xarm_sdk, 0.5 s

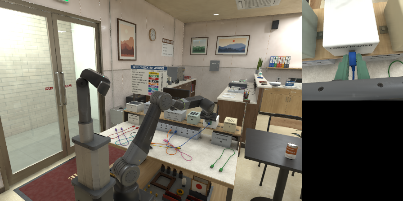R 722 -286 184, 63 1 -77, 2 -100 0, 14. Base. Camera -554 -517 656, 83 50 -24, 51 -86 2
arm.set_servo_cartesian([721.9, -286.0, 184.4, -179.8, -39.4, 0.8])
arm.set_gripper_position(106)
base.move(0.0, 0.0, 0.0)

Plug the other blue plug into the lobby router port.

arm.set_servo_cartesian([724.5, -285.8, 183.8, -179.5, -40.1, 0.6])
arm.set_gripper_position(0)
base.move(0.2, 0.0, 0.0)
